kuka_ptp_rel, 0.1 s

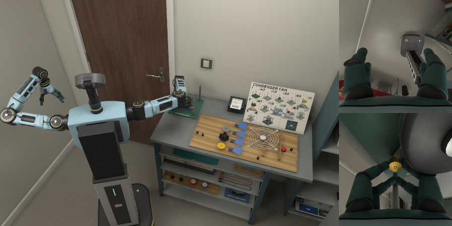R joints 73 78 -85 72 -81 86 -44, 417 -522 47, -13 17 -98, -81 -59 1, 19, tips 19 -18 130, 19 18 130, -19 5 126, -19 -5 127. L joints 128 80 -94 121 -65 115 -44, 339 321 314, 0 0 -100, 0 -100 0, 112, tips 19 66 131, 19 -66 131, -19 -66 131, -19 66 131. Torso joints 733. Base. Camera -1145 -244 1457, 72 -10 -69, -18 -98 -4

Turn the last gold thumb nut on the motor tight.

R: PTP_REL {A1 -0.18, A2 -1.98, A3 0.32, A4 -4.47, A5 2.06, A6 1.86, A7 2.71}
R: GRIP(4.3)
